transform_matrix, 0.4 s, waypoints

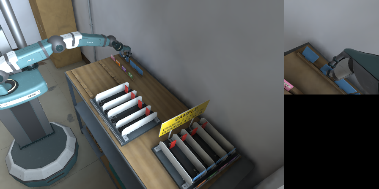R 66 819 55, 1 12 -99, 1 99 12, 0, tips 15 39 123, 23 52 125, 7 53 124. Base. Camera 1115 101 948, -53 46 -72, 60 80 7
matrix: -1.000 0.013 0.012 0.066 0.015 0.993 0.119 0.819 -0.010 0.119 -0.993 0.055; gripper: 0.000; thumb: 0.015 0.039 0.123; index: 0.023 0.052 0.125; middle: 0.007 0.053 0.124
base: 0.000 0.000 0.000

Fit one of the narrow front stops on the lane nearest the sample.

matrix: -1.000 0.013 0.011 0.065 0.014 0.993 0.121 0.772 -0.010 0.121 -0.993 0.120; thumb: 0.017 0.052 0.119; index: 0.021 0.044 0.122; middle: 0.006 0.048 0.122
